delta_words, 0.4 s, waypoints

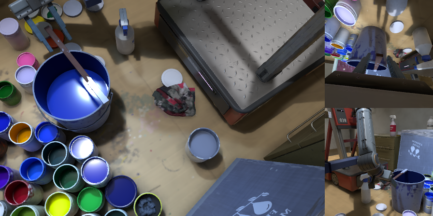R -270 942 524, 47 68 -57, 77 0 64, 61. Camera 1172, 7 95 31, 100 -7 0

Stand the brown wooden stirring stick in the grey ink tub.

R right 0 tipaway 0 close 61
